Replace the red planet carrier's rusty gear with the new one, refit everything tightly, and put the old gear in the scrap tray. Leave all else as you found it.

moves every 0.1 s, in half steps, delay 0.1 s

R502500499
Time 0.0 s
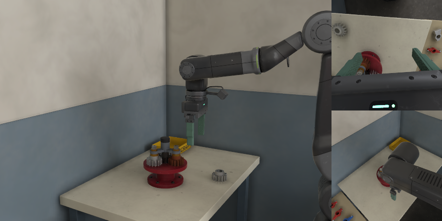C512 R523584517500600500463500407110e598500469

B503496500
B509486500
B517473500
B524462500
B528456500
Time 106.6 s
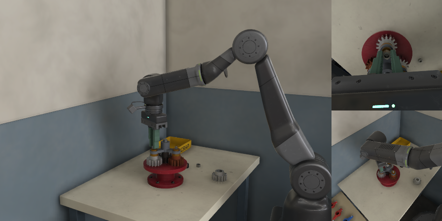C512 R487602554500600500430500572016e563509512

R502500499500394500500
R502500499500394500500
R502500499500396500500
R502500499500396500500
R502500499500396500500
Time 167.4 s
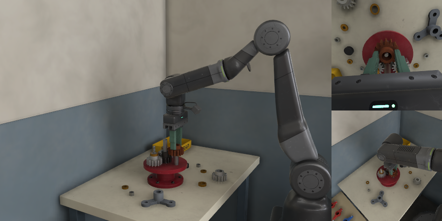C512 R508603554501600501452502412034e578503509

R499490490
R500488492
R500492494
R502496499
R504498505
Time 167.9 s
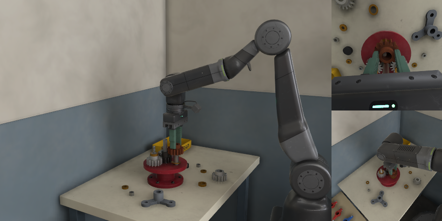C512 R507602553500600500452500412034e579503509

R506498505
hold
hold
hold
R502482499
R501464502
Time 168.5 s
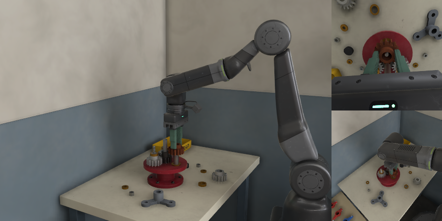C512 R508601554500600500452500412034e579503509

R502446514
R503436530
R502446562
R501466592
R502486608
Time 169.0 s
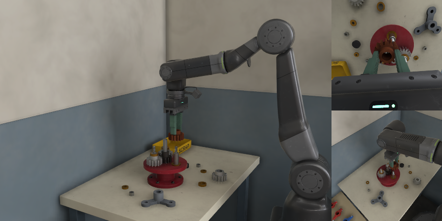C512 R508588567500600500452500412034e579504513

R503494610
R502496608
R502498608
R502498608
R502496608
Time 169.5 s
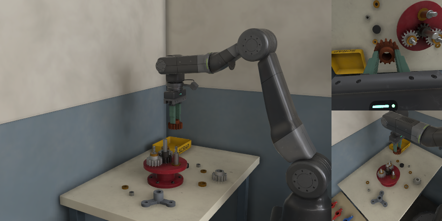C512 R508588595500600500452500412034e568511530

R502496608
R502498608
R501498606
R501498606
R501512604
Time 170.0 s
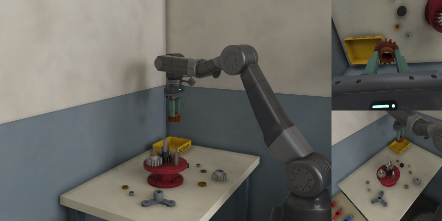C512 R508588626500600500452500412034e559527552

R500530596
R500558575
R501582550
R500592527
R500586513
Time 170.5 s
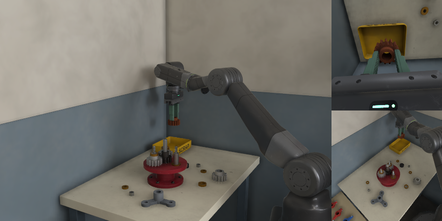C512 R508604648500600500452500412034e553545567

R501564502
R501536497
R501514496
hold
hold
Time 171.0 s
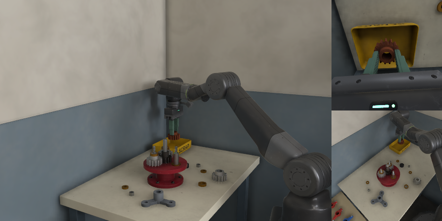C512 R508617649500600500452500412034e552547568

hold
hold
R501494497
R501492496
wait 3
R501506497
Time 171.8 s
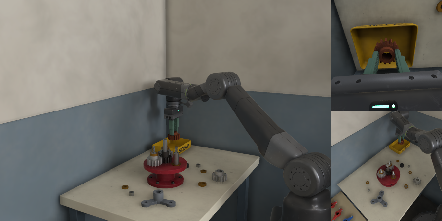C512 R508617649500600500452500412034e552547568

R501518497
R501536497
R501546497
R501542497
R499528498
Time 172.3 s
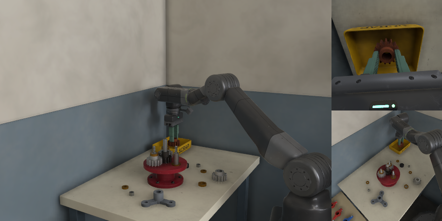C512 R508628649500600500452500412034e552549569

R501518497
R501514497500500500511
R501506497
R501500497
hold
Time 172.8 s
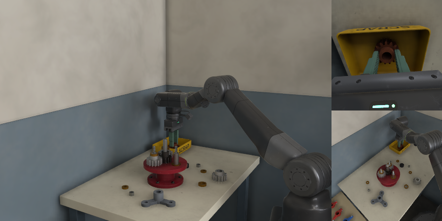C512 R508631649500600500452500412034e551550570

hold
hold
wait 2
R501484497
R501468496
R502452493
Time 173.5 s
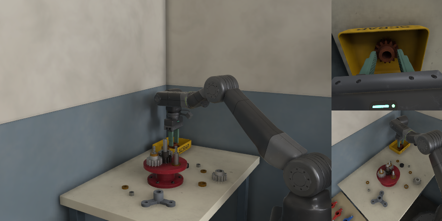C512 R508628648500600500452500412045e551549569

R508446485501500502503
R522458456
R536478428
R543490409
R548496404
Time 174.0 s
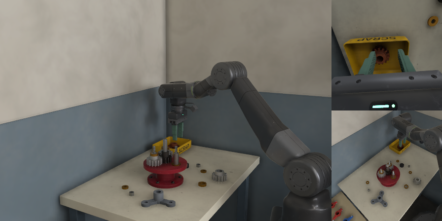C512 R514620634499600500452500412048e559532558

R550498403
R549498401
R549498401499500498500
R549498401
R547498402
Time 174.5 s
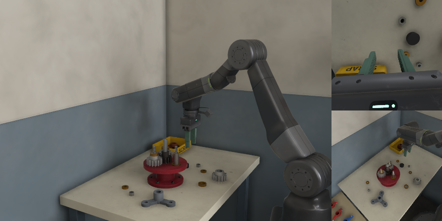C512 R528620608500600501452500412048e570514539

R547498402
R550498403
R550498403
R548498404
R548500404
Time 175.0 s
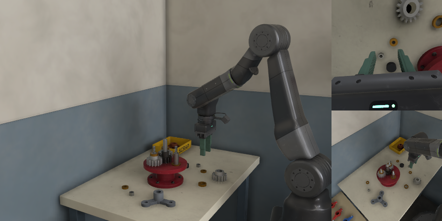C512 R541620581500600501452500412048e583504521

R545504409
R540508419
R527516446
R513520473
R503514491
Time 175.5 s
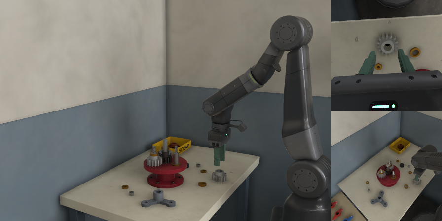C512 R550623563500600500452500412048e592500511

hold
hold
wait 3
R501500502
R499502503
hold
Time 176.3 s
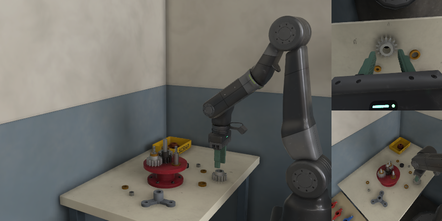C512 R550624563500600500452500412048e591500512

hold
hold
R501506497
R501516497
R502528499
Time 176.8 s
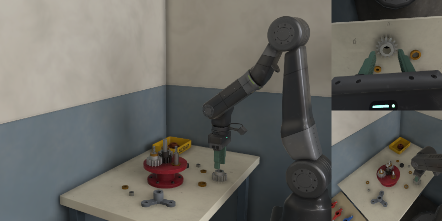C512 R550626563500600500452500412048e590501512

R500534500
R500528500
R499518498
R502508499
R502502499
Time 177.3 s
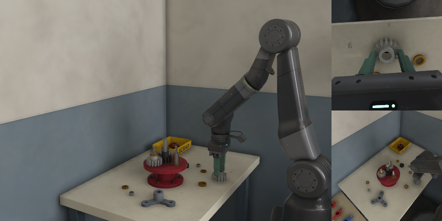C512 R550632563500600500452500412048e585502516

hold
R499498498500500500460
R499498498500500500460
R500500500500500500460
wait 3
R501498497
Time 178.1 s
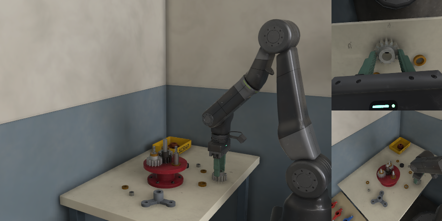C512 R550633563500600500452500412048e585502516

hold
R500498500500500500463
hold
hold
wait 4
R501486497
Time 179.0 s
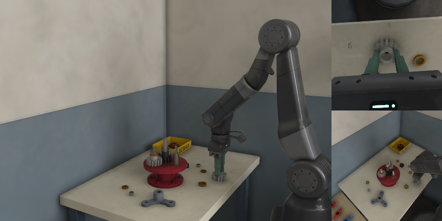C512 R550632563500600500452500412031e585502516

R501470497
R502444499
R502418499
R499402498
R497398497500498500500
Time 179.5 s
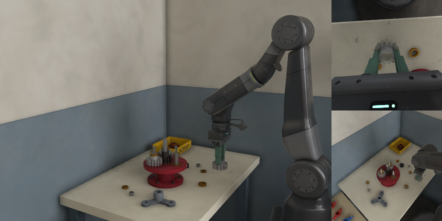C512 R550612563500600500452500412031e597499507

R489398497
R477400494500498500500
R457410490500498500500
R437426486500498500500
R419454483500496500500
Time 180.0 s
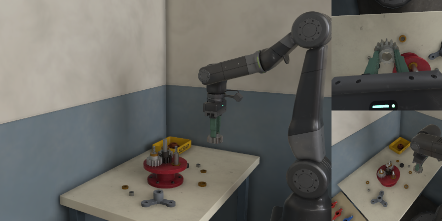C512 R541590561500600500454500411031e603498501

R406478481
R399492479
R401500478501498502500
R409512478
R421524480
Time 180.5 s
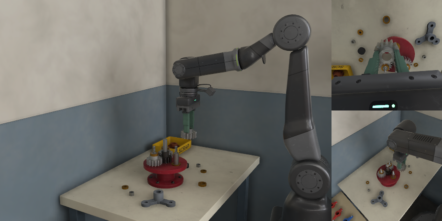C512 R515589555500600500456500410031e588500507

R451540490
R482550495500498500500
R499542498
R502528499
R503512501
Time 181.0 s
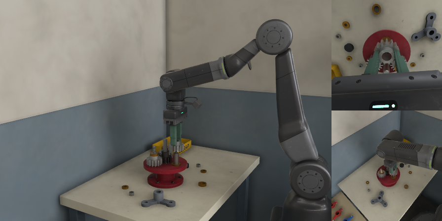C512 R507600554500600500457500410031e579503509

hold
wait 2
R502498499
hold
R504498499
hold
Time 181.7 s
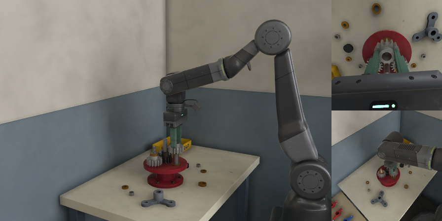C512 R508601554500600500457500410031e579503509

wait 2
R502498499
R502502499
R502506499
R501506497
R501506497
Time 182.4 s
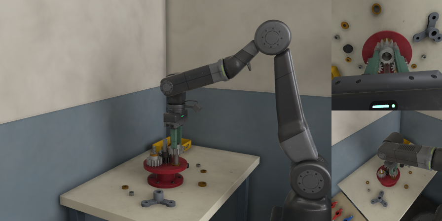C512 R508602554500600500457500410031e578503509

R502506499
R502506499
R502506499
R502506499
R502506499
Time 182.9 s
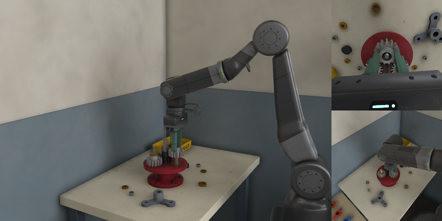C512 R508605554500600500457500410031e577503510

R502508499
R502508499
R502506499
R501506497
R501506497
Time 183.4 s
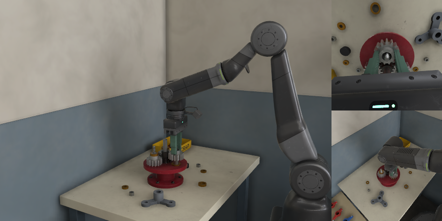C512 R508608554500600500457500410031e576504510

R502506499
R502506499
R502508499
R502508499
R502506499
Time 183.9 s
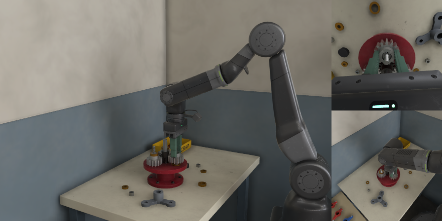C512 R508611554500600500457500410031e575505511

R502504499
R502504499
R502506499499500503513
hold
R501500497500500500500
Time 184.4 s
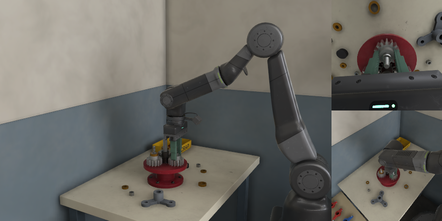C512 R508613554499600500457499410031e574505511

hold
R502500499
hold
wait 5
R501496497
hold
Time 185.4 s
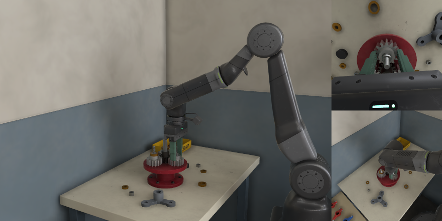C512 R508613554500600500457500410044e574505511

R500498500
hold
R502498499
R502486499
R502470499
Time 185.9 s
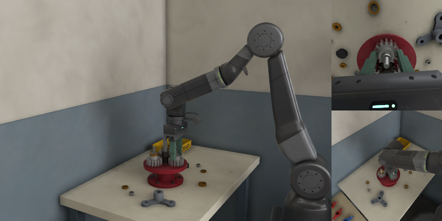C512 R508612554500600500457500410044e574505511

R502444499
R508424498500502500500
R527426494
R551444490500502500497
R575476485500504500500
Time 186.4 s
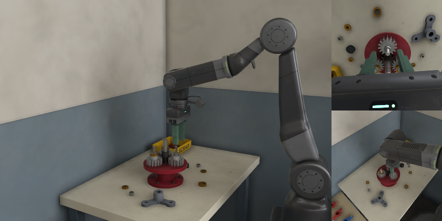C512 R513595553499600500455500410044e586501507

R589510483
R579546484500502500500
R557576489
R534594494499502498500
R518600497
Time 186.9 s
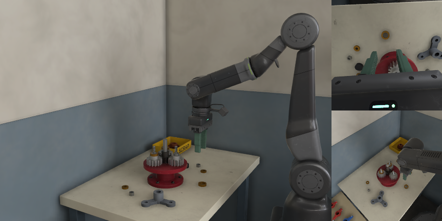C512 R532612549500600500453499412041e594499504

R508596498500502500500
R501586497
R499562498500502500500
R500536500
R502516499
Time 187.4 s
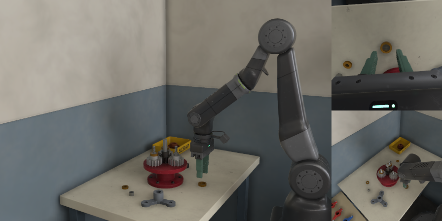C512 R532630549500600499452499412041e581503510

hold
hold
hold
R502514499
R503532501
R501536502
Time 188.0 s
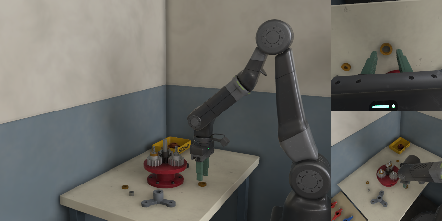C512 R532633549500600500452499412041e577504512

R500528500
R501514497
hold
R502500499
R502500499502500499460
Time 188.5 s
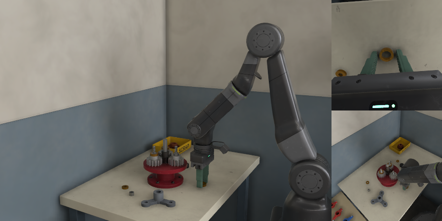C512 R532638549500600500452499412041e574505513

hold
R500498500
hold
hold
hold
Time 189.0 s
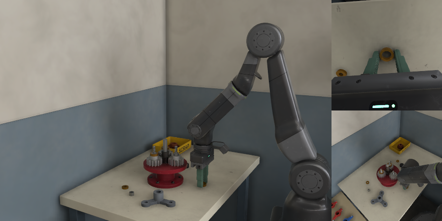C512 R532638549500600500452500412030e574505513

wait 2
R502486499
R502466499
R502438499
R501414497
R499398498
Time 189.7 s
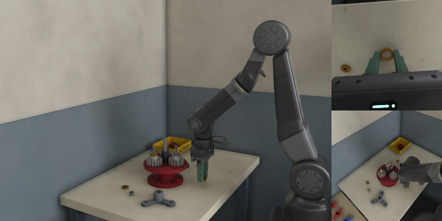C512 R532628549500600500452500412030e585501508

R496392501
R486392502
R472398504
R449416510
R425438515
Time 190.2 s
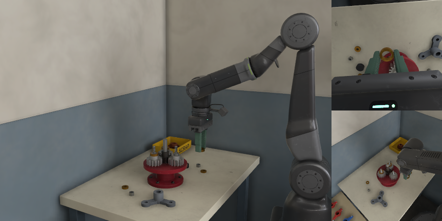C512 R526597550500600500452500412030e595499503

R411478517
R413514516
R442540509
R476552503
R496548501
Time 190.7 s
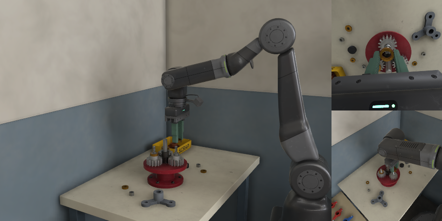C512 R508599554501600500452500412030e579503509

R502536499
R502518499
hold
hold
hold
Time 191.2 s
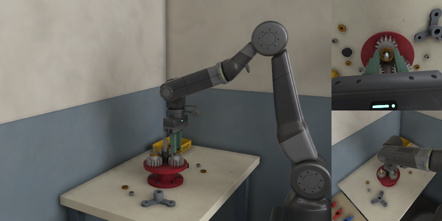C512 R508606554500600500452500412030e577504510

R504502499
R504504499
R502506499
R500508500
R500508500
R502508499
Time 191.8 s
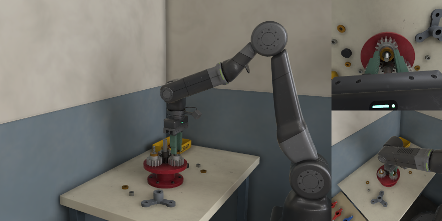C512 R508608554500600500452500412030e576504510

R502506499
R502504499500500500512
R502502499
hold
hold
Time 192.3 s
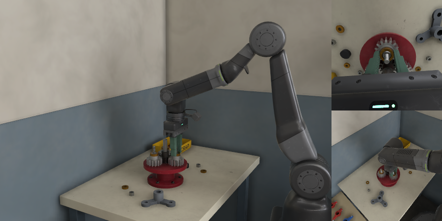C512 R508609554500600500452500412030e575504511

hold
hold
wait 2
R501486497
R501470497
R501446497
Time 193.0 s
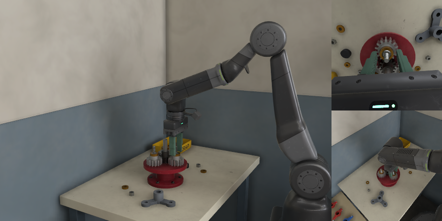C512 R508606554500600500452500412042e577504510

R497432490
R486440462
R473458433500500500505
R465478413
R462494405
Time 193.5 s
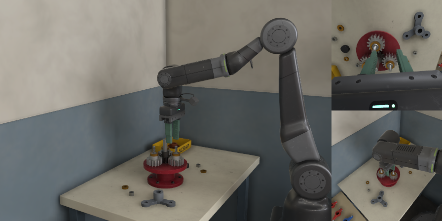C512 R502593541500600501452501412047e581502504

R461510407
R463528413
R469556428
R479578446
R488588468
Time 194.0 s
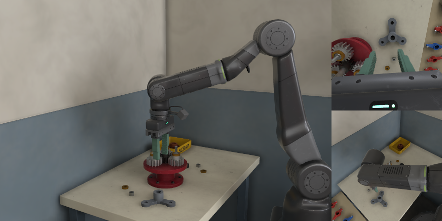C512 R493605519500600501452501412047e573504499

R493582483
R498560492
R501538497
R503516501
R503502501
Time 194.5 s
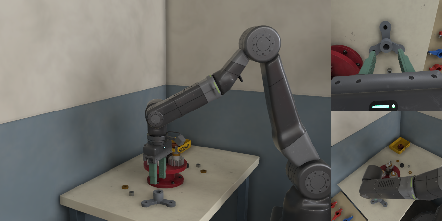C512 R492620517500600500452500412047e565507499

hold
hold
R503512501
R503530501
R502550499
R502560499
